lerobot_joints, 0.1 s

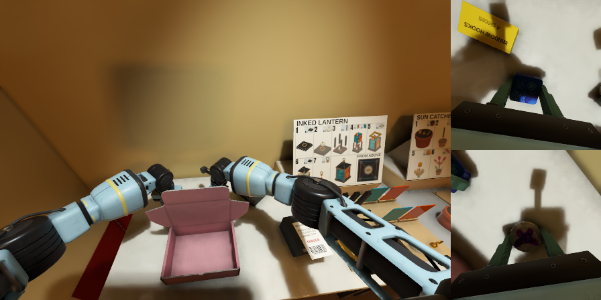R joints 88 4 -88 51 75 -64 -12, 594 -8 774, 9 18 -98, 86 -51 -1, 57. L joints 84 25 -80 69 65 -76 38, 580 175 773, 8 -1 -100, -12 -99 0, 53. Torso joints 452. Base. Camera 172 -11 1381, 79 -9 -61, -12 -99 0
{"right_j1.pos": 88.4, "right_j2.pos": 4.5, "right_j3.pos": -88.5, "right_j4.pos": 51.2, "right_j5.pos": 75.4, "right_j6.pos": -64.4, "right_j7.pos": -11.7, "right_grip.pos": 51, "left_j1.pos": 83.6, "left_j2.pos": 24.9, "left_j3.pos": -80.3, "left_j4.pos": 68.9, "left_j5.pos": 64.9, "left_j6.pos": -75.6, "left_j7.pos": 37.6, "left_grip.pos": 49, "t1.pos": 452.4, "forward.pos": 0.0, "left.pos": 0.0, "turn_left.pos": 0.0}

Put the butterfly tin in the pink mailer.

{"right_j1.pos": 88.5, "right_j2.pos": 4.4, "right_j3.pos": -88.4, "right_j4.pos": 50.8, "right_j5.pos": 75.5, "right_j6.pos": -64.5, "right_j7.pos": -11.9, "right_grip.pos": 42, "left_j1.pos": 83.5, "left_j2.pos": 24.8, "left_j3.pos": -80.3, "left_j4.pos": 68.7, "left_j5.pos": 64.8, "left_j6.pos": -75.4, "left_j7.pos": 37.6, "left_grip.pos": 39, "t1.pos": 452.3, "forward.pos": -0.1, "left.pos": -0.1, "turn_left.pos": 0.0}
